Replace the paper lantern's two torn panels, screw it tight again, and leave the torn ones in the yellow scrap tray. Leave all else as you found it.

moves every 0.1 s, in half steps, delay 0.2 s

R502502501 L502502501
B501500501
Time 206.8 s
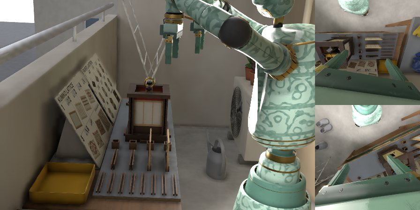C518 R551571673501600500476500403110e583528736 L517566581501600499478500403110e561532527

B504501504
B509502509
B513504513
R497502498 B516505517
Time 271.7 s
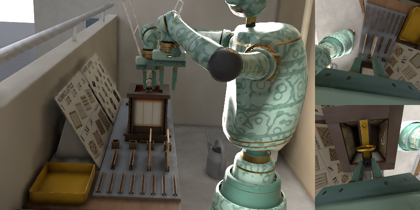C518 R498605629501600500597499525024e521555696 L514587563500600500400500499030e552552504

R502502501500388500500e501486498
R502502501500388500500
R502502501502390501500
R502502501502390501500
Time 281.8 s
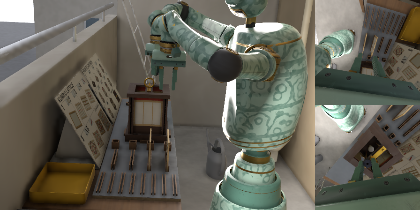C518 R505593645500600499439499421023e530531710 L514587564500600501400500499030e552552504

R523512608501582498500
R521518607501582498500
R522528602500582500500
R522546595500584500500
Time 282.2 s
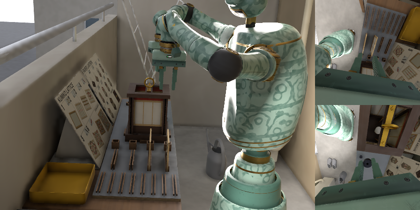C518 R510595668500600499404499470023e539534731 L514587563500600501400500499030e552552504

R520564587501584498500
R519574581501584498500
R518578579500584500500
R516580570500584500500
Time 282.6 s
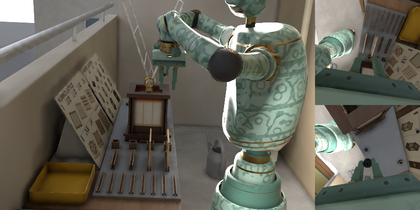C518 R514605688500600499405500532023e551542747 L514587564500600501400500499030e552552504

R514584559502582501500
R508594539502580501500
R504602519500578500500
R502606508499574502500
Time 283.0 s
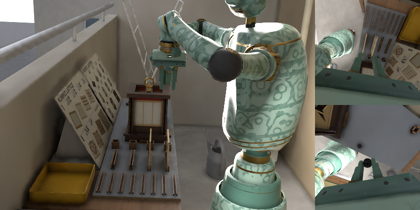C518 R518623702500600500442500582023e561554757 L514587564500600501400500499030e552552504

R502604501501566503500
R501596498499548502500
R499584497499528502500
R499566497499512502500
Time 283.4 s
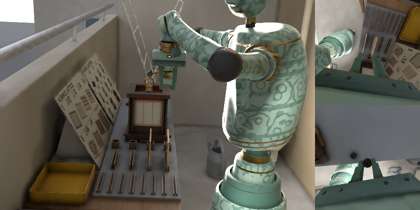C518 R518645703500600501491499600023e560565757 L514587564500600500400500499030e552552504

R499548497
R500530500
R500516500500500500513
hold
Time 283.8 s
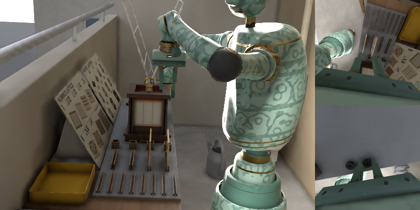C518 R518658703500600500499500600023e558572755 L514587564500600500400500499030e552552504

hold
hold
R500486500e501484503
R501468498
R500442496500506500500
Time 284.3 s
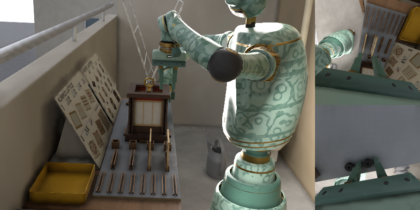C518 R518659703500600500500500600036e557573755 L514587564500600500400500499030e552552504

R500422493500516500526
R496406483500534500500
R494404472500552500500
R492402464500566500500
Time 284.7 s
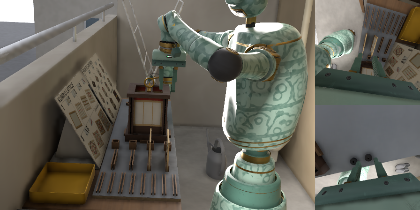C518 R518647702499600500505500600051e559567756 L514587564500600500400500499030e552552504

R490402460499572497500
R489404457499574497500
R489406455498574499500e467458474
R486412448498566499500e459460464
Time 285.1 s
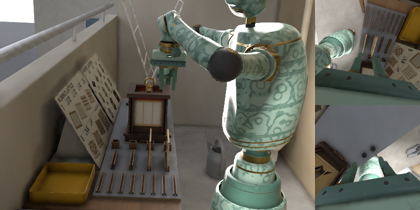C518 R516626695499600500548500588062e556561754 L514587564500600500400500499030e552552504

R483418439500558500500e451462454
R479426429500552500500
R478432424498546499500
R476438420498542499500
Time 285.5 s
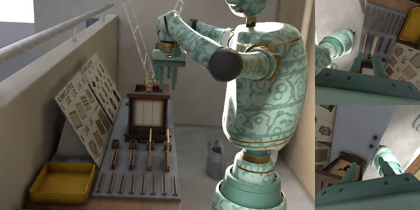C518 R513606685500600501584500554062e547553747 L514587564500600500400500499030e552551504

R474444419498540499500
R473460413500534500500
R472478408500528500500
R471492405499522502500
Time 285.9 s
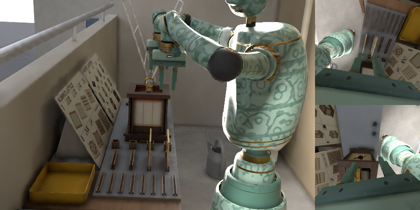C518 R507592668500600500597499523062e536546732 L514587564500600500400500499030e552551504

R472500408499518502500
R478508424497512501500
R484512447497508501500
R491512473499504502500
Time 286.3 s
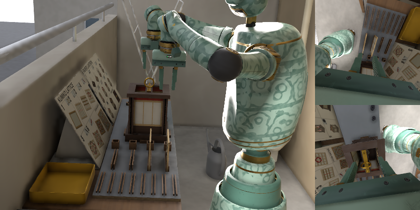C518 R500589648500600501600499505062e527544713 L514587563500600500400500499030e552551504

R497510491
hold
R500504500500500500500
hold
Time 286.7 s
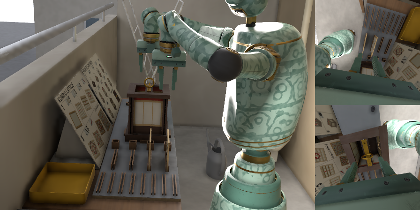C518 R498590640500600501600500501062e525545706 L514587564500600500400500499030e552551504

hold
R502502501
hold
R502504501
R502510501
R502516501
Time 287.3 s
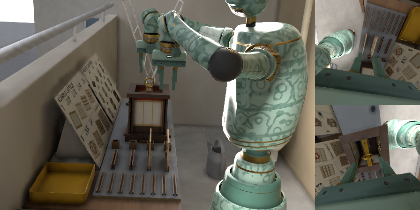C518 R498591640500600501600500501062e524545706 L514587563500600500400500499030e552551504

R502530501
R502542501499502502500
R500544500
R500540500
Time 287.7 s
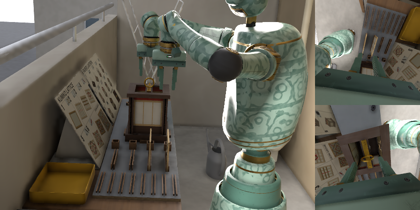C518 R498594640500600501600500501062e524547706 L514587563500600500400500499030e552551504

R501532498
R503520499
hold
hold
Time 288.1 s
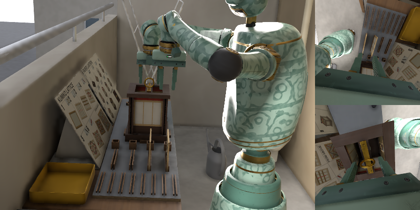C518 R498603640500600500600500500062e523553707 L514587563500600500400500499030e552551504

hold
R500502500500500500477
hold
hold
hold
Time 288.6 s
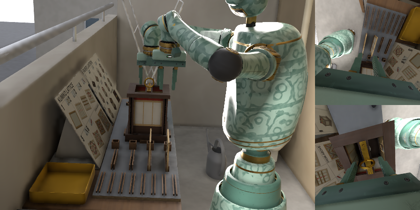C518 R498604640500600500600500500057e523553707 L514587563500600500400500499030e552551504

hold
R502502501500500500492
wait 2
R500496500
R500488500
R502474501
R504464505
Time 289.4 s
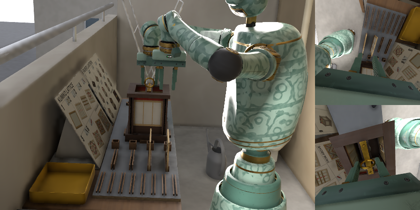C518 R498603640500600500600500500045e523553707 L514587563500600500400500499030e552551504

R508462524
R512468548
R518484576
R523498593
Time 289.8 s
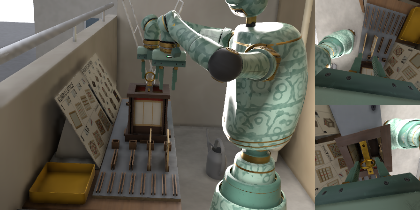C518 R498596642500600500600500500045e525549709 L514587563500600501400500499030e552551504

R524506603
R524510606
R527510606
R527512606
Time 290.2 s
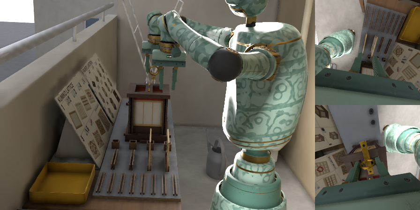C518 R503595661500600499600500500045e532548726 L514587564500600501400500499030e552551504

R525520602
R522530598
R521548590503500499500
R519566581
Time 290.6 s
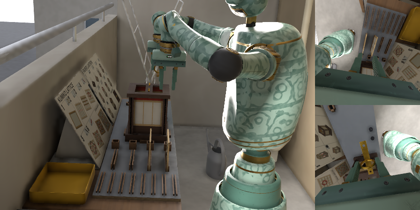C518 R508597683500600499600500500045e545551745 L514587564500600501400500499030e552551504

R518574576
R519576574
R519578574
R519578574
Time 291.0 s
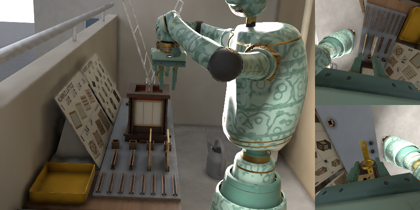C518 R512610701500600500600500500045e559557756 L514587564500600501400500499030e552551504

R519576574
R517578573
R514580559
R511582545
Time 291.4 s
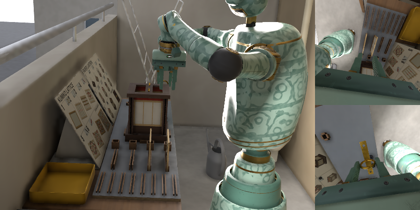C518 R516625715500600500600500500045e571564762 L514587564500600501400500499030e552551504

R505582525
R502580508
R502568501
R501550498e484508495
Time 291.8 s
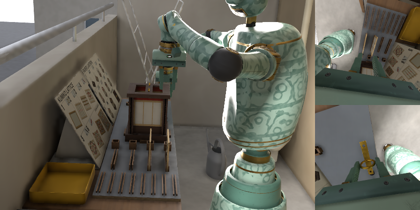C518 R519644727500600500600500500045e576568764 L514587564500600500400500499030e552551504

R501530498e492504497
R498514499500500500517e498504499
R500506500e498500499
hold
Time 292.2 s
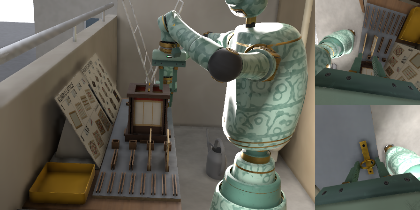C518 R519656727500600500600500500045e574571763 L514587564500600500400500499030e552552504

hold
hold
hold
R500486500
R501466498
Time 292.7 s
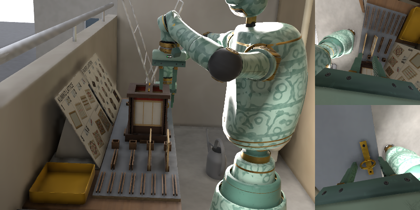C518 R519656727500600500600500500062e573571762 L514587564500600500400500499030e552551504

R500440488
R498424477500500500484
R496422455
R493430429
